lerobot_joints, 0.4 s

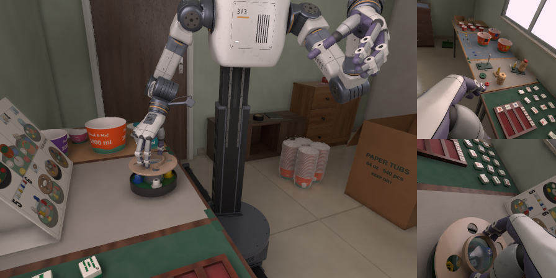R joints -24 25 5 127 1 -74 42, 375 -360 863, 0 0 -100, 86 -51 0, 62, tips 15 12 124, 24 90 128, 6 87 126, -10 43 56, -22 42 51. L joints 46 13 -25 105 35 -83 69, 625 17 1184, 11 -73 -67, -98 -19 5, 96, tips 15 12 123, 21 -106 124, 4 -106 125, -13 -107 122, -28 -104 102. Torso joints 800. Base. Camera 1078 -285 1200, -92 13 -36, 13 99 3
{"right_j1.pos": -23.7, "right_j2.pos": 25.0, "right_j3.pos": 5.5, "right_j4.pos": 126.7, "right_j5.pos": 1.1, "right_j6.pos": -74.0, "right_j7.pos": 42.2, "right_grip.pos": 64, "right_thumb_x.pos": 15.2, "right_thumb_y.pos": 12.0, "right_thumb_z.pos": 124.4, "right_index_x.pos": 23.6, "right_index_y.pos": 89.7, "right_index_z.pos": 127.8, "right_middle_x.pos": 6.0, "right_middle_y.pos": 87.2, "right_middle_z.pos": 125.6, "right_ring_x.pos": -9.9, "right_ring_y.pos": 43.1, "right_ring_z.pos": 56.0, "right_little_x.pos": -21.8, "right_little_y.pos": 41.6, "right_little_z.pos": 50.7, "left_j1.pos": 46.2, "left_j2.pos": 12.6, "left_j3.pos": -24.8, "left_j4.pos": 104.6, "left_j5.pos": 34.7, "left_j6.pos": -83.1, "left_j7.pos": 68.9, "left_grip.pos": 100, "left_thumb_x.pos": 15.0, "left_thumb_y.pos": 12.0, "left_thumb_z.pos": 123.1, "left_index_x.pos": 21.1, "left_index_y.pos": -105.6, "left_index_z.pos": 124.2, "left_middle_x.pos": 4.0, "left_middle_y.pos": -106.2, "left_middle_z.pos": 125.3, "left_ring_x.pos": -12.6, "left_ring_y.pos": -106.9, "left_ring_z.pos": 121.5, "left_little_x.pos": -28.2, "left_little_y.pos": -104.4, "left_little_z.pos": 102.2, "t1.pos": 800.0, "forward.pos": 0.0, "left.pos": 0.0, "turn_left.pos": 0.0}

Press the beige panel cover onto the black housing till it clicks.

{"right_j1.pos": -24.6, "right_j2.pos": 25.4, "right_j3.pos": 5.8, "right_j4.pos": 126.1, "right_j5.pos": 1.9, "right_j6.pos": -72.1, "right_j7.pos": 41.6, "right_grip.pos": 48, "right_thumb_x.pos": 14.3, "right_thumb_y.pos": 40.1, "right_thumb_z.pos": 118.5, "right_index_x.pos": 23.0, "right_index_y.pos": 85.2, "right_index_z.pos": 128.6, "right_middle_x.pos": 6.0, "right_middle_y.pos": 63.1, "right_middle_z.pos": 120.6, "right_ring_x.pos": -10.0, "right_ring_y.pos": 43.5, "right_ring_z.pos": 55.9, "right_little_x.pos": -21.4, "right_little_y.pos": 41.6, "right_little_z.pos": 50.6, "left_j1.pos": 46.2, "left_j2.pos": 12.6, "left_j3.pos": -24.7, "left_j4.pos": 104.6, "left_j5.pos": 34.8, "left_j6.pos": -83.1, "left_j7.pos": 68.9, "left_grip.pos": 100, "left_thumb_x.pos": 15.0, "left_thumb_y.pos": 12.0, "left_thumb_z.pos": 123.1, "left_index_x.pos": 21.1, "left_index_y.pos": -105.6, "left_index_z.pos": 124.2, "left_middle_x.pos": 4.0, "left_middle_y.pos": -106.2, "left_middle_z.pos": 125.3, "left_ring_x.pos": -12.6, "left_ring_y.pos": -106.9, "left_ring_z.pos": 121.5, "left_little_x.pos": -28.2, "left_little_y.pos": -104.4, "left_little_z.pos": 102.2, "t1.pos": 800.0, "forward.pos": -0.1, "left.pos": 0.0, "turn_left.pos": 0.0}
